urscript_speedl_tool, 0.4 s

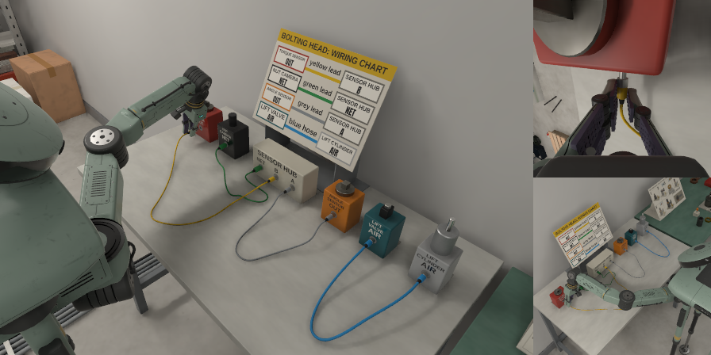R -269 743 1215, -23 92 31, 64 39 -67, 12. Base. Camera 801, 0 62 78, 100 -1 0

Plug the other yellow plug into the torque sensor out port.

speedl(in_tool([0.005, 0.000, 0.002, 0.00, -0.01, 0.01]), a=5)
rq_move(254)
set_base([0.000, 0.000, 0.000])
